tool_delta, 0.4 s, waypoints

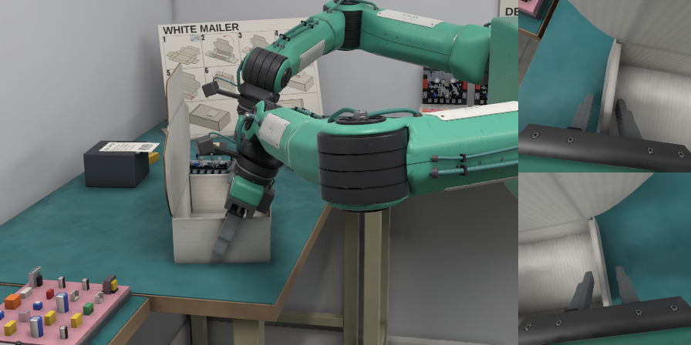R -56 448 1566, -31 95 2, 2 -1 100, 34. L -72 488 1312, -42 91 1, 3 0 100, 34. Base. Camera 524, -1 27 96, 100 2 0

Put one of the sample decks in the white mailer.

R476573463500483496522 L506471418500471500511 B500500500
